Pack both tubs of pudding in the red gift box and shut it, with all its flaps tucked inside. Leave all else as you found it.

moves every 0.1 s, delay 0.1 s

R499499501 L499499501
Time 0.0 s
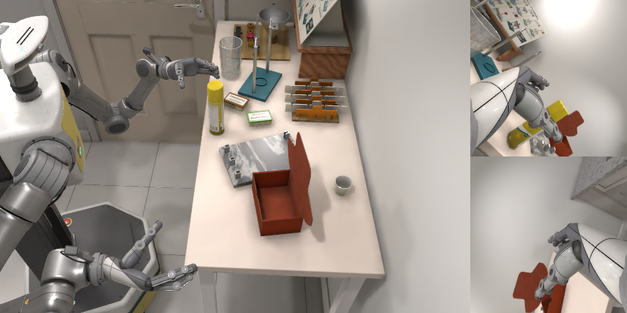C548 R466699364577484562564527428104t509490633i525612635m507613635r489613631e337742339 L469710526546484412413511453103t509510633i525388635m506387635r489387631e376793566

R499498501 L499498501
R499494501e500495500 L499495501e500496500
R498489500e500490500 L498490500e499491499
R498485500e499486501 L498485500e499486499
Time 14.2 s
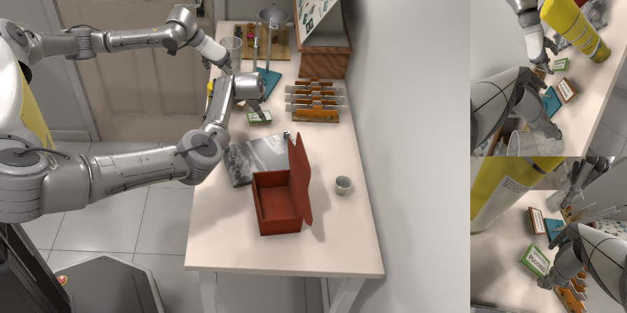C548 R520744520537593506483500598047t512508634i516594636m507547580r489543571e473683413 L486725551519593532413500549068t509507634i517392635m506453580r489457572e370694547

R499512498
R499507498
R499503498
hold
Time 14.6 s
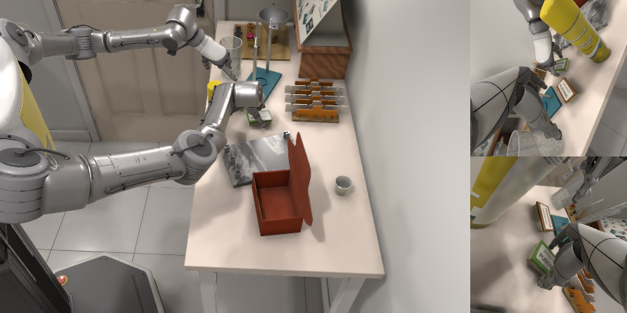C548 R520748520537593506483500598047t512508634i516594636m507547580r489543571e471684414 L486725551519593532413500549068t509507634i517392635m506453580r489457572e370694547

hold
Rt500499500i500499500
Rt501503500i500496500
hold
Ri500496500
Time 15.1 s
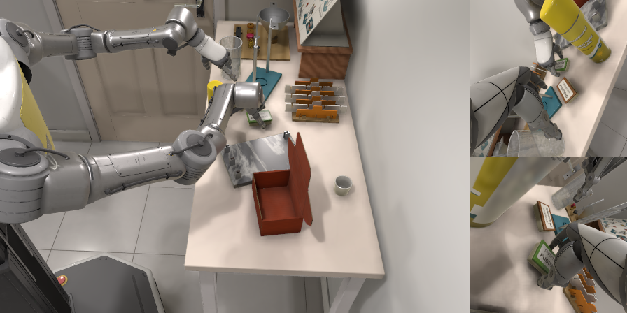C548 R520748520537593506483500598043t512510634i516591636m507547580r489543571e471684414 L486725551519593532413500549068t509507634i517392635m506453580r489457572e370694547

Rt501502500i500496500
Rt501502500i500496500
Ri500496500
R498498498t500502500i500495500
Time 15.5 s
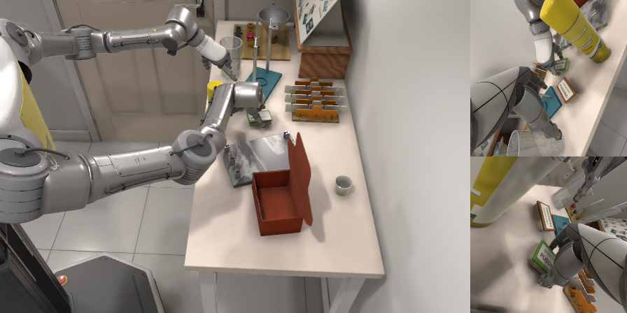C548 R520748520537593506483500598039t512512634i516586636m507547580r489543571e471684414 L486725551519593532413500549068t509507634i517392635m506453580r489457572e370694547

Rt501502500i500495500
Ri500495500
Rt501503500i500494500
Ri500494500
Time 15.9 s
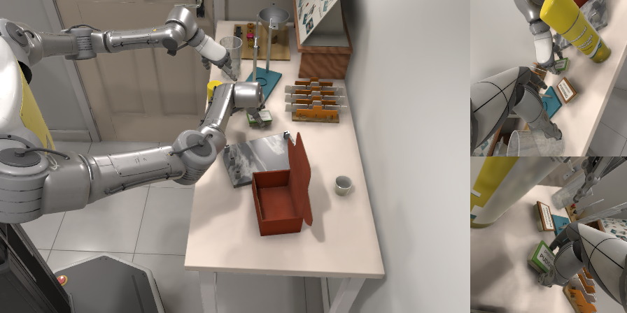C548 R520748520537593506483500598034t513514634i516581636m507547580r489543571e471684414 L486725551519593532413500549068t509507634i517392635m506453580r489457572e370694547

Rt501503500i500499500
Ri500495499
Rt500508499i501491498m500500497r500500497
Rt500512499i501486497
Rt500513498m500500496r500500497
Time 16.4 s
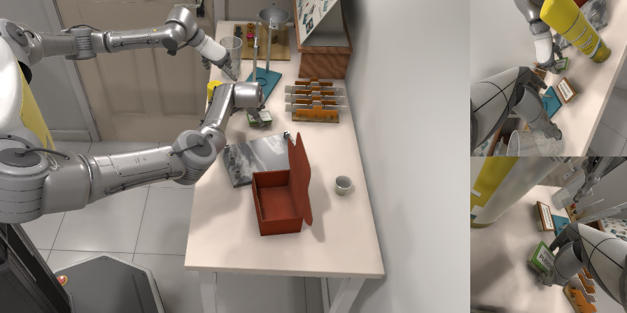C548 R520748520537593506483500598031t513515634i517578635m507547579r489543570e471684414 L486725551519593532413500549068t509507634i517392635m506453580r489457572e370694547

Rt501514498i501487497m500500497r500500497
Rt501514498m500500497r500500497
Rt500513499m500500497r500500497
Rt500513499m500500497r500501497
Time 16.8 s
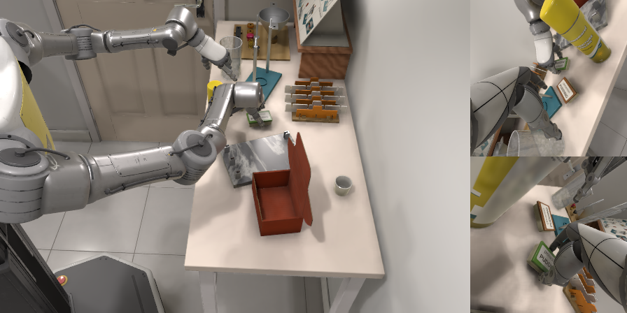C548 R520748520537593506483500598030t513516634i516577635m507547575r489543566e471684414 L486725551519593532413500549068t509507634i517392635m506453580r489457572e370694547

Rt500513499m500500497r500501497
Rt500514498m500500497r500501497
Rt500514498m500500497
R498497497t500514498m500501497r500501498
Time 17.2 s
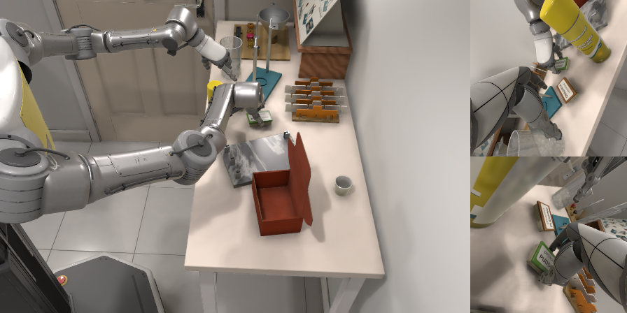C548 R520748520537593506483500598030t513516634i516577635m507547571r489545562e471684414 L486725551519593532413500549068t509507634i517392635m506453580r489457572e370694547

Rt500513498
Rt500513498r500502499
Rt500513498m500501499
Rt500513499i502487498
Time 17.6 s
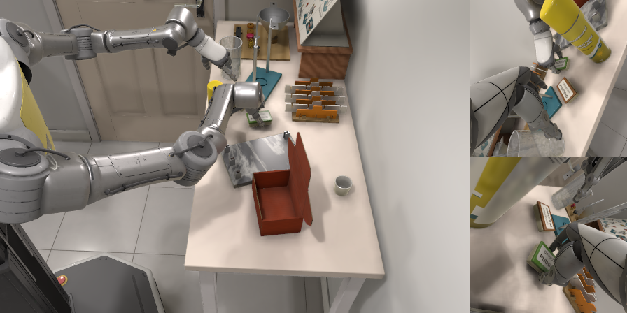C548 R519748520537593506483500599031t513516634i516577635m507549568r489547560e472684414 L486725551519593532413500549068t509507634i517392635m506453580r489457572e370694547

R499495498t500513499 L500498498
R499491498t500513499 L501498497
R499482496t500513498 L503499496
R498473494500499500500t500513498 L504499495
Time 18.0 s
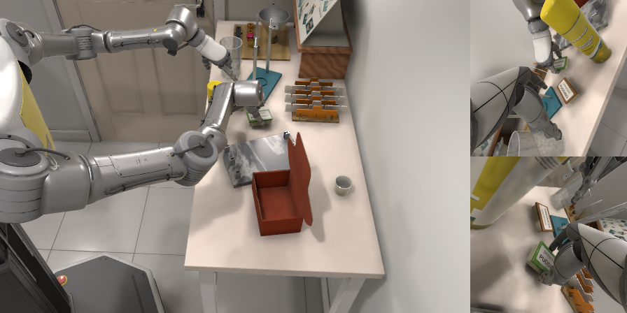C548 R519745520537593506483500598031t513516634i517577636m507549568r489547560e473684412 L487725550519593532413500549068t509507634i517392635m506453580r489457572e371694547

R499467486t500513498 L506498494
R499465474500499500500t500513498 L507498493
R500468459500498500500t500513498 L507499492
R501474446t500513498 L507499492
